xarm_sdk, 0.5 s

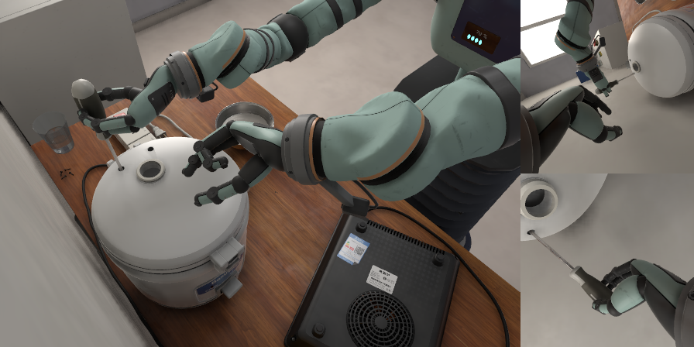R 749 -263 392, 66 -74 -10, 74 67 -4, 23, tips 12 20 105, 20 56 105, 5 56 105. L 723 -46 427, 85 -25 -47, 28 96 0, 15, tips 13 -20 104, 13 -59 105, 5 -37 62. Camera 834 185 778, -39 -45 -80, -76 65 1
right.set_servo_cartesian([748.8, -263.1, 391.7, -157.6, 83.9, 154.2])
right.set_gripper_position(246)
right.move_thumb(12.3, 19.8, 104.7)
right.move_index(19.5, 55.9, 105.4)
right.move_middle(4.6, 55.7, 105.3)
left.set_servo_cartesian([723.0, -45.8, 427.1, -179.9, 62.1, 163.7])
left.set_gripper_position(162)
left.move_thumb(12.8, -19.9, 104.4)
left.move_index(12.6, -59.0, 105.0)
left.move_middle(5.0, -36.8, 62.5)

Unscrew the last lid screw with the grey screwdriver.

right.set_servo_cartesian([742.6, -265.8, 389.2, -165.9, 84.8, 166.1])
right.set_gripper_position(89)
right.move_thumb(16.9, 37.8, 99.7)
right.move_index(18.9, 46.2, 102.5)
right.move_middle(4.6, 47.7, 102.3)
left.set_servo_cartesian([723.5, -46.5, 426.8, -180.0, 62.1, 163.6])
left.set_gripper_position(159)
left.move_thumb(13.0, -19.9, 104.4)
left.move_index(12.4, -59.2, 105.0)
left.move_middle(5.0, -36.7, 62.8)
